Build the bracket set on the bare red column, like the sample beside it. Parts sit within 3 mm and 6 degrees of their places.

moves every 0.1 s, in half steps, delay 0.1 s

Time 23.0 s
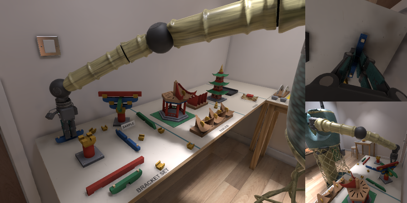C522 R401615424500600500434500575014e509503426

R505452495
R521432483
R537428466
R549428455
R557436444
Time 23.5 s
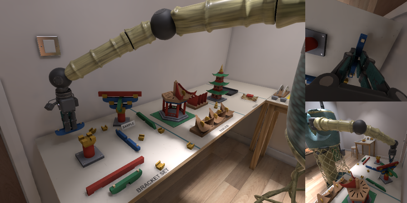C522 R407600419499600500434499575014e513490435

R562442441
R565442440500498498500
R563442440
R560442441
R560448443
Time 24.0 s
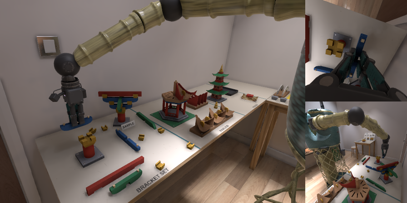C522 R424583403499600501434499575014e521472447

R554460448
R541494461
R528524472
R512538485
R503532495
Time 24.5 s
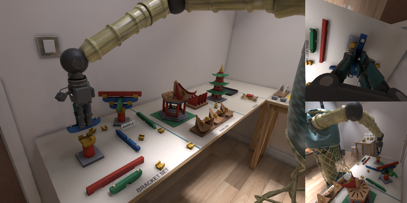C522 R435581392500600500434500575014e524464450

R502522499
R500512500
R500506500
R500504498
hold
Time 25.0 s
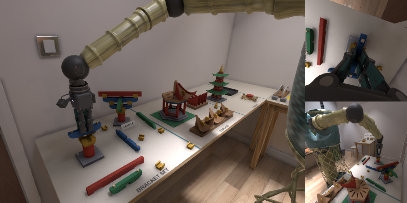C522 R436585392500600500434500575014e523467449

hold
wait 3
R500508500500498500500
R500514500
R500516500
R500512500
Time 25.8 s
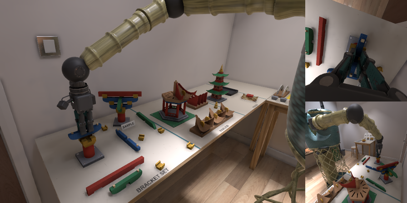C522 R436587392500600500433500574014e523469449

R502510500
R502510500
R500510500
R500510498
R500506498
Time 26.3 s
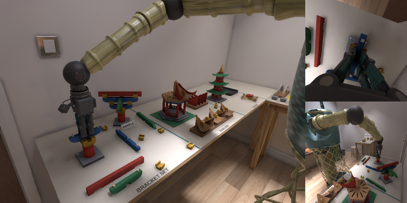C522 R436590392500600500433500574014e522470449

R499504498
hold
R500500500
hold
hold
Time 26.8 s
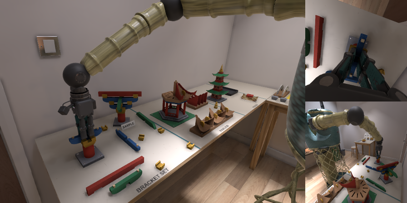C522 R436592392500600500433500574014e522471448

R500498500500500500510
hold
hold
hold
hold
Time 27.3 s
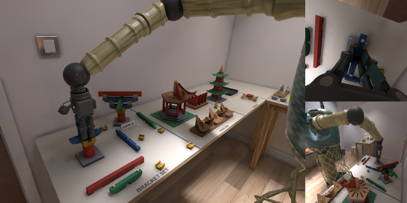C522 R436591392500600500433500574025e522471448

hold
R500480498
R505460495
R516454487
R529464476500500500503
R544482464
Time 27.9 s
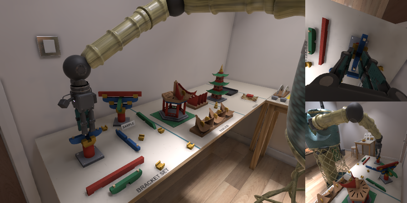C522 R438584390500600500433500574025e523467450

R560502451500498498504
R568512445
R572514442e503500503
R575516441
R575518441498498500504
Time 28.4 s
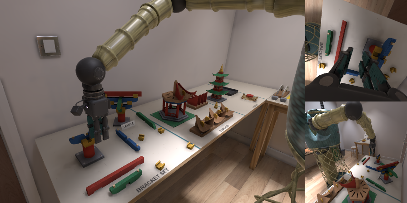C522 R456585376500600501432499574029e525463451

R570516441
R572518442
R567524447
R557532455e486524488
R539542469e488532491
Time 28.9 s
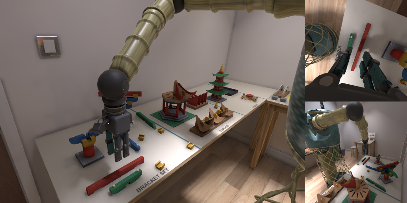C522 R475591361500600500432500573033e523464449

R521548483500500500503e487540493
R510544492e492536492
R503534497
R500520500
R500512500
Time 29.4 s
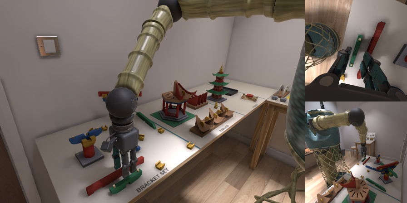C522 R480602357500600500432500573036e520473446

hold
R500502500
hold
hold
R500500498
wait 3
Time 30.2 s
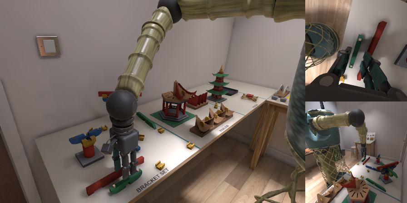C522 R480603357500600500432500573036e520474446

R519510515
R538524528500502500500
R539538526500504500500
R528546519
R510540509
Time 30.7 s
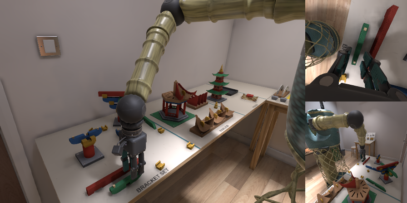C522 R486610362500600500433500574036e523477449

R502528500
R502514499
hold
hold
R498498500500500500476
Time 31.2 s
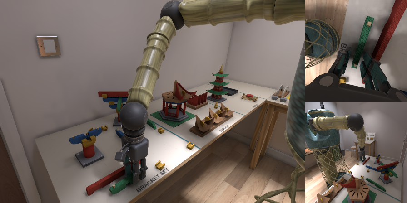C522 R487615363500600500433500574036e523481449

hold
hold
hold
hold
hold
R498478500500504500500
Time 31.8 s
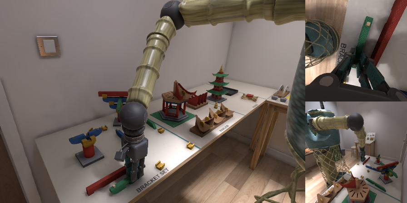C522 R487615363500600500433500574014e523481449

R495454503500508500500
R485440509500516500500
R475442510500526500500e518472519
R467450514500532500500
R467464516500536500500
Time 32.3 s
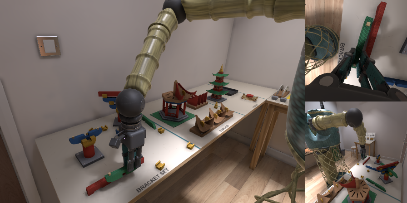C522 R484603365500600500443500582014e526474452

R465468516500536500500
R467472516500536500500
R467472516500536500500
R467474516502536500500
R467472516502534500500
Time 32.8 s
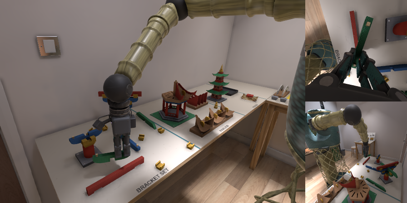C522 R474594369500600500474500597014e528470455

R466472514500534500500
R465472516500536500500
R467472516500536500500
R467472516500534502500
R467474514500534500500e503496503
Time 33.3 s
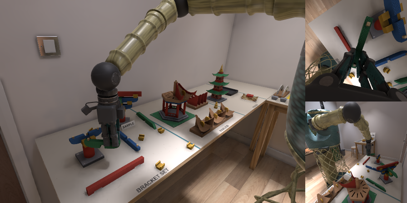C522 R465586374500600500509500600014e529467455

R467476514502536500500e500496500
R467478516502536500500
R465480516500534500500
R465480516500536500500
R467482516501536502500
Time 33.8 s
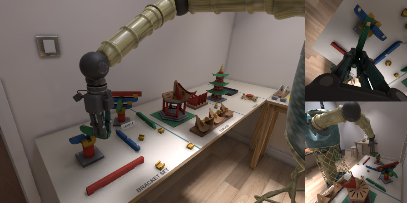C522 R456580379500600500541500591014e529465455

R465482516500536502500
R463484517500534500500
R460492519500532500500
R465514518502526500500
R474534514502518500500
